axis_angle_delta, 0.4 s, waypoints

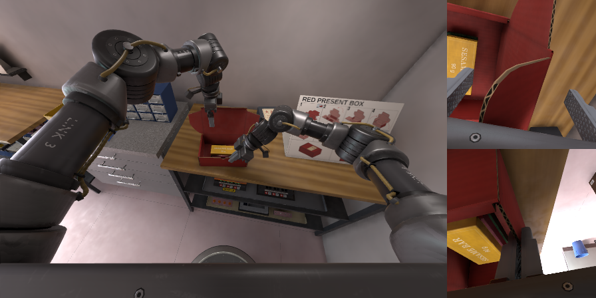R 535 -38 64, 1 56 -83, -100 2 0, 3. L 695 49 198, 22 0 -98, 98 -2 22, 110. Base. Head 0 50. Camera 127 -1 622, 64 0 -77, 0 -100 0

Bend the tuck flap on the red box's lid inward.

right position: 0.0 0.0 0.0; rotation: -0.51 0.74 0.43 0.1; gripper: 0.3
left position: -3.3 0.1 -4.1; rotation: -0.04 -1.00 -0.03 12.0
base: 0.0 0.0 0.0
